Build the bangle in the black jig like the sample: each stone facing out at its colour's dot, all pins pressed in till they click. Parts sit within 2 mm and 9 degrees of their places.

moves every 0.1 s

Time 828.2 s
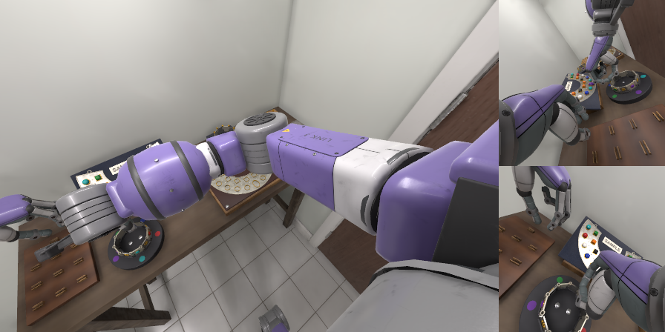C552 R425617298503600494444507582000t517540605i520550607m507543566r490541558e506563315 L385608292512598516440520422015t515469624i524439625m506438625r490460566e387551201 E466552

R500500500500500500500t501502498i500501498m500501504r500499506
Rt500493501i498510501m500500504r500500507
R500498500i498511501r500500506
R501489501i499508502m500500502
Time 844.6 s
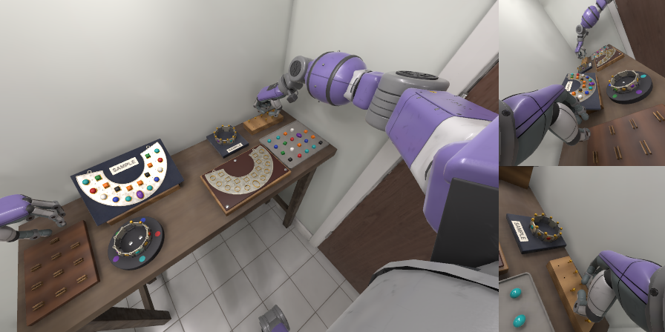C552 R516615405506599512410500544005t517533606i518561608m507544574r490540566e566550326 L385608292512598516440520422015t515469624i524439625m506438625r490460566e387551201 E466552

hold
hold
hold
hold
hold
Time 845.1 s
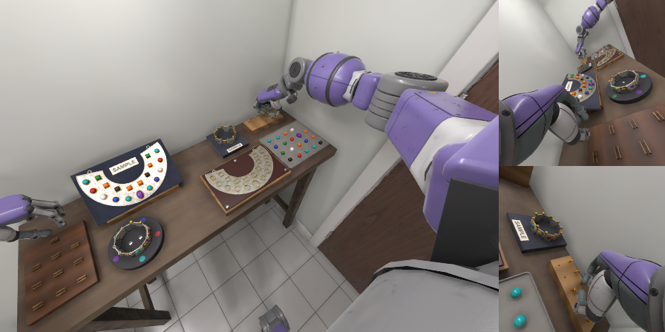C552 R516615405506599512410500544005t517533606i518561608m507544574r490540566e566550326 L385608292512598516440520422015t515469624i524439625m506438625r490460566e387551201 E466552

R499505498
R497510497
R497513497
R499511499
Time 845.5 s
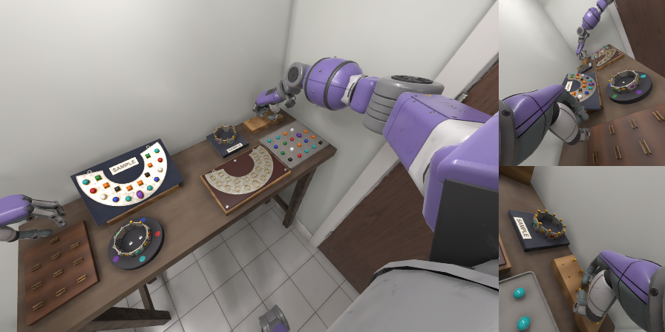C552 R515619404506599512410500544005t517533606i518561608m507544574r490540566e566551326 L385608292512598516440520422015t515469624i524439625m506438625r490460566e387551201 E466552

R500508499
Re500498501
hold
hold
